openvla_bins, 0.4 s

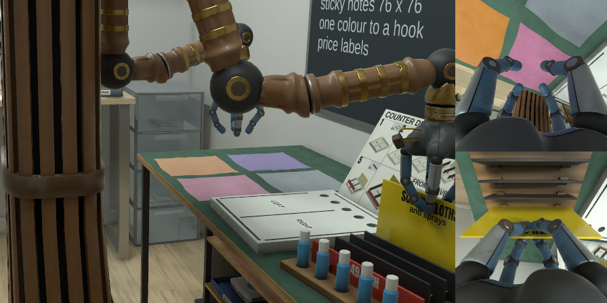R 420 111 1308, -4 97 22, 26 -20 94, 5, tips 0 -11 178, 11 -1 177, -2 14 178, -13 3 178. L 25 -73 1959, -4 97 23, 99 2 10, 60, tips 0 40 179, 40 0 179, 0 -40 179, -40 0 179. Base. Camera 548, 4 -97 -23

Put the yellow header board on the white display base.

129 100 127 129 129 128 0 128 128 128 128 128 128 129 128 128 128 126 128 128 128 128 128 128 128 79 128 128 128 128 128 128 128 128 128 128 128 128 128 128 128
